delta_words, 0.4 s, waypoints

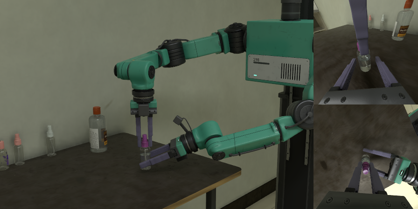R -46 430 1281, 1 100 0, 100 -1 3, 22. L -49 490 1282, -92 39 5, 5 0 100, 60. Camera 523, 0 23 97, 100 2 0

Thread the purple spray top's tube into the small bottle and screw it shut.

R left 57 up 12 away 33 tipaway 0 close 8 L right 46 up 19 near 4 tipaway 0
